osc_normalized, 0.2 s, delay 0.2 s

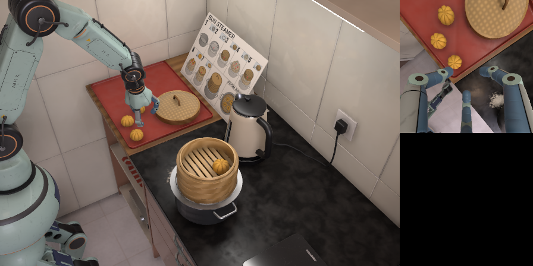R 438 57 142, 14 17 -98, 41 -91 -10, 57, tips 0 -37 146, 32 18 147, -32 19 147. Base. Camera 38 -1018 1159, 36 61 -70, 86 -51 0

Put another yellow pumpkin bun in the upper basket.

[0.008, 0.051, -0.172, -0.127, 0.088, 0.041, 0.20, 0.000, 0.000, 0.000, 0.000, 0.000, 0.000, 0.000, 0.000, 0.000, 0.000, 0.000, 0.000]
